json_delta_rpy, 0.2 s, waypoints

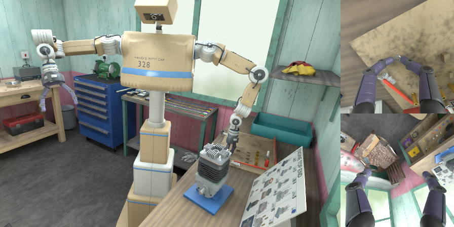R 405 -371 1212, 30 33 -89, -35 91 22, 120, tips 0 -68 146, 0 68 147. L 105 476 867, 0 0 -100, -75 66 0, 14, tips 0 15 146, 0 -16 146. Base. Camera 1174 189 1519, -93 -8 -36, -11 99 6

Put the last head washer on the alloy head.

{"right": {"position": {"x": -0.3, "y": -0.4, "z": 0.0}, "rotation": {"roll": -0.4, "pitch": -0.3, "yaw": 0.1}, "thumb": {"thumb_x": 0.0, "thumb_y": 0.1, "thumb_z": 0.0}, "index": {"index_x": 0.0, "index_y": -0.3, "index_z": 0.1}}, "left": {"position": {"x": 0.2, "y": -0.4, "z": -1.5}, "thumb": {"thumb_x": 0.0, "thumb_y": 0.4, "thumb_z": 0.5}, "index": {"index_x": 0.0, "index_y": 0.1, "index_z": 0.1}}, "base": {"forward": -0.2, "left": 0.6, "turn_left": 0.0}}
